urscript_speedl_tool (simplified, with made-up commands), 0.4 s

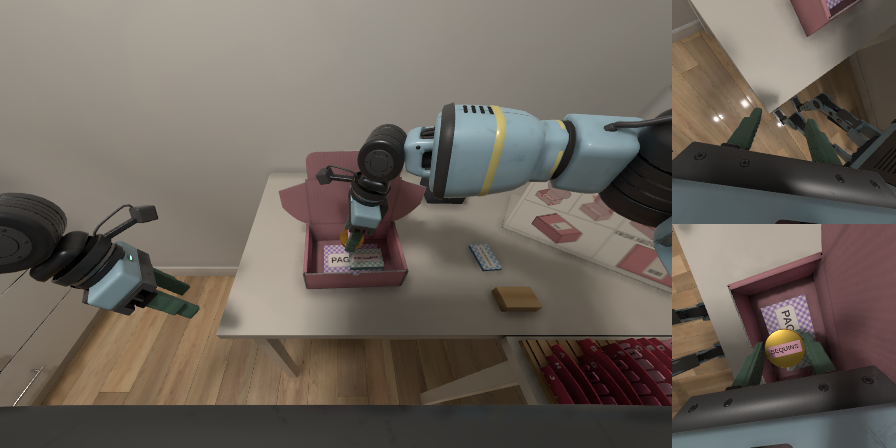R 32 390 316, -21 98 0, 3 1 100, 52. L -262 373 164, 43 90 3, 67 -29 -69, 60. Base. Head 0 48. Camera 515, 0 74 67, 100 0 0

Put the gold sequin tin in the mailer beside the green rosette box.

right: speedl(in_tool([0.070, -0.001, 0.019, 0.03, 0.01, -0.13]), a=5)
right: rq_move(157)
left: speedl(in_tool([0.000, 0.000, 0.000, 0.00, 0.00, 0.00]), a=5)
left: rq_move(115)
set_base([0.000, 0.000, 0.000])
set_head([0.00, 0.00])
